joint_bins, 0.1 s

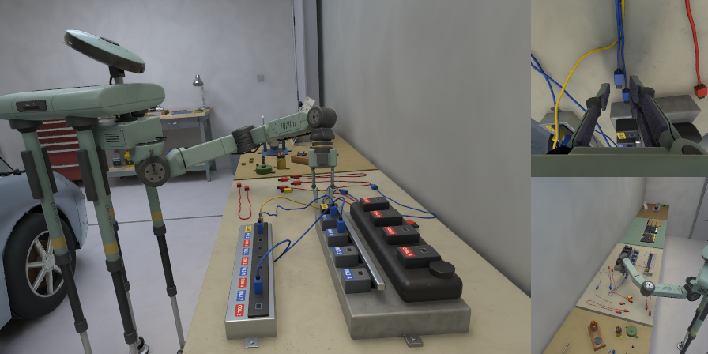R joints -43 98 78 73 73 94 -131, 832 -4 64, 3 -28 -96, 99 12 0, 31. Torso joints 591. Base. Camera 976 -1020 447, -29 91 -29, 96 28 -8

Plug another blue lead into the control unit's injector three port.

134 129 129 124 129 126 123 66 128 128 128 128
